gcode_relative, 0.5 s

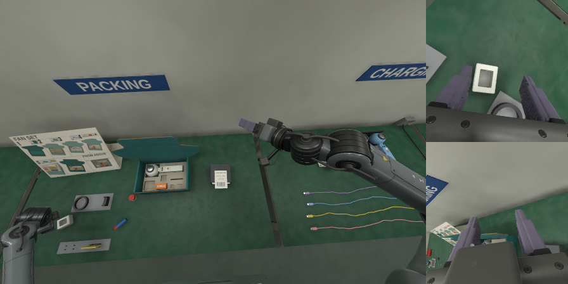R 502 -153 451, 71 50 -50, 12 -78 -61, 54. L 223 796 109, -9 56 -82, 91 38 16, 72. Base. Camera 222 -4 899, 44 -3 -90, -6 -100 0

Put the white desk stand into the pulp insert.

T2 G91 G1 X-2.1 Y2.5 Z-6.2 A-1.5 B0.1 C0.4 S71.9
